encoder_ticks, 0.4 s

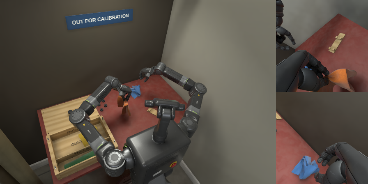R joints 93 57 -78 93 74 -62 24, 582 -282 1102, 13 3 -99, 96 25 13, 22, tips 15 28 124, 23 65 125, 6 65 125, -10 40 66, -21 39 59. L joints 89 16 -74 81 101 -71 -25, 470 -70 1072, 0 0 -100, -2 100 0, 1, tips 14 -34 126, 25 -50 125, 4 -51 126, -10 -42 56, -22 -41 51. Torso joints 321. Base. Camera -318 369 2026, 59 -41 -69, -49 -87 9
3109,2695,1161,3111,2893,1339,2323,22,15,28,124,23,65,125,6,65,125,-10,40,66,-21,39,59,3061,2225,1202,2969,3194,1244,1763,1,14,-34,126,25,-50,125,4,-51,126,-10,-42,56,-22,-41,51,321,0,0,2048

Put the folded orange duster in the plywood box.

3108,2696,1161,3110,2893,1339,2323,22,15,27,124,23,66,125,6,65,125,-10,41,66,-21,39,59,3072,2267,1221,3016,3212,1220,1773,0,16,-59,117,21,-39,121,5,-40,121,-11,-42,56,-21,-41,52,321,0,0,2048
